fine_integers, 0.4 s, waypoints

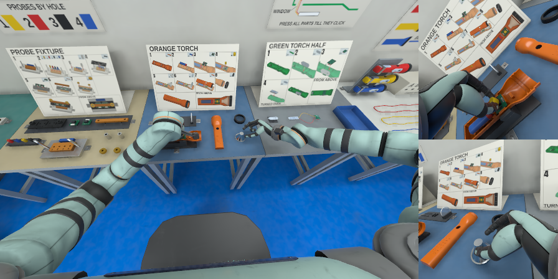R 507 -201 847, 0 82 -57, 100 0 0, 18, tips 13 18 105, 12 61 106, 5 37 62. L 494 82 875, 5 1 -100, -100 -1 -5, 2, tips 12 -29 104, 15 -49 105, 5 -37 53. Base. Head -4 48. Camera 139 -6 1349, 56 -4 -83, -7 -100 1
50659,-20103,84696,-16431,-16432,-8526,1774,1268,1843,10496,1245,6095,10562,529,3660,6248,49419,8192,87484,-21992,21842,-343,186,1209,-2855,10425,1489,-4852,10539,528,-3748,5260,0,0,0,-662,8442

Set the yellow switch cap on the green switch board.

50658,-19107,83205,-16459,-16419,-8547,1745,1198,1812,10422,1230,6061,10560,526,3663,6262,49380,8169,87349,-21996,21849,-330,588,1172,-2531,10430,1643,-5111,10569,523,-3747,5322,-2,-4,0,-659,8437
